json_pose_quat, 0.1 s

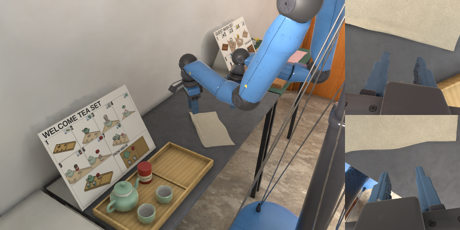R 356 -95 123, 6 6 -100, 75 -66 1, 40. L 475 41 122, -10 -10 -99, -75 66 1, 40. Base. Camera -122 1116 863, 47 -70 -54, -83 -55 1
{"right": {"position": [0.356, -0.095, 0.123], "rotation": [0.014, -0.910, -0.413, -0.038], "gripper": 0.040}, "left": {"position": [0.475, 0.041, 0.122], "rotation": [0.067, 0.412, -0.908, 0.027], "gripper": 0.040}, "base": [0.000, 0.000, 0.000]}

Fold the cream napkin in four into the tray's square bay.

{"right": {"position": [0.354, -0.088, 0.122], "rotation": [0.017, -0.924, -0.381, -0.042]}, "left": {"position": [0.477, 0.035, 0.121], "rotation": [0.073, 0.380, -0.921, 0.030]}}
